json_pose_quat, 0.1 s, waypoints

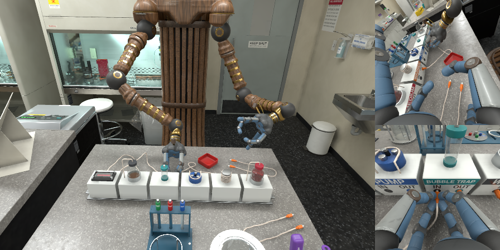R 767 -19 47, 82 0 -57, -40 -71 -58, 12, tips 0 -17 179, 15 0 180, 0 14 179, -15 0 180. L 616 339 197, 25 -85 -47, -88 -40 27, 35, tips 0 27 162, 146 0 158, 0 -27 163, -145 0 158. Base. Camera 1659 66 812, -88 -2 -47, -3 100 2
{"right": {"position": [0.767, -0.019, 0.047], "rotation": [0.178, -0.819, 0.337, -0.429], "gripper": 0.012, "thumb": [0.000, -0.017, 0.179], "index": [0.015, 0.000, 0.180], "middle": [0.000, 0.014, 0.179], "ring": [-0.015, 0.000, 0.180]}, "left": {"position": [0.616, 0.339, 0.197], "rotation": [0.369, 0.755, -0.403, 0.361], "gripper": 0.035, "thumb": [0.000, 0.027, 0.162], "index": [0.146, 0.000, 0.158], "middle": [0.000, -0.027, 0.163], "ring": [-0.145, 0.000, 0.158]}, "base": [0.000, 0.000, 0.000]}

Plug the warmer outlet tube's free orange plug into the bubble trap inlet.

{"right": {"position": [0.768, -0.020, 0.047], "rotation": [0.178, -0.817, 0.336, -0.433], "gripper": 0.001, "thumb": [0.000, -0.011, 0.176], "index": [0.003, 0.000, 0.174], "middle": [0.000, 0.004, 0.174], "ring": [-0.003, 0.000, 0.173]}, "left": {"position": [0.616, 0.339, 0.196], "rotation": [0.368, 0.752, -0.407, 0.364], "ring": [-0.146, 0.000, 0.158]}}
